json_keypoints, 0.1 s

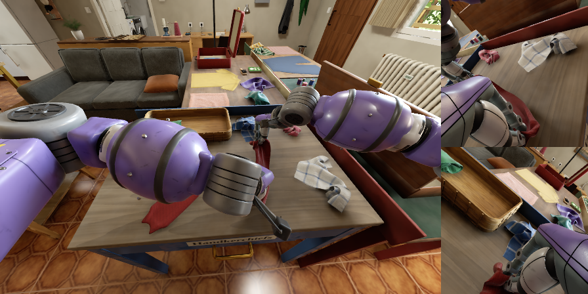R 578 -188 893, 0 0 -100, 99 15 0, 0, tips 15 38 125, 25 49 125, 4 50 125, -13 47 122. L 356 -115 893, 0 0 -100, -73 68 0, 0, tips 15 -36 126, 24 -48 125, 4 -49 126, -13 -47 121. Base. Head -5 45. Camera 182 -7 1266, 70 -6 -71, -9 -100 0
{"right": {"points": [577.6, -188.7, 1012.7, 567.8, -189.8, 892.7, 587.5, -186.7, 892.7], "thumb": [15.2, 38.4, 125.0], "index": [25.0, 49.2, 125.4], "middle": [3.9, 50.1, 124.7], "ring": [-12.6, 47.1, 122.0]}, "left": {"points": [355.7, -114.8, 1012.8, 349.0, -107.8, 892.8, 363.6, -121.4, 892.8], "thumb": [15.1, -35.9, 125.5], "index": [23.6, -48.4, 125.1], "middle": [4.2, -48.6, 126.1], "ring": [-12.7, -47.0, 121.2]}, "base": [0.0, 0.0, 0.000], "head": [-0.087, 0.786]}

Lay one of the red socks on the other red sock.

{"right": {"points": [578.1, -174.6, 1033.7, 568.0, -175.7, 913.7, 587.7, -172.6, 913.7], "thumb": [17.1, 58.4, 117.5], "index": [20.1, 37.0, 120.6], "middle": [4.7, 47.2, 123.0], "ring": [-12.6, 47.0, 122.0]}, "left": {"points": [358.9, -103.2, 1033.8, 351.8, -95.8, 913.8, 366.8, -109.8, 913.8], "thumb": [16.7, -58.1, 117.6], "index": [19.5, -37.6, 120.7], "middle": [4.7, -42.0, 122.8], "ring": [-12.7, -47.2, 121.6]}, "base": [0.0, -0.1, 0.000], "head": [-0.087, 0.789]}
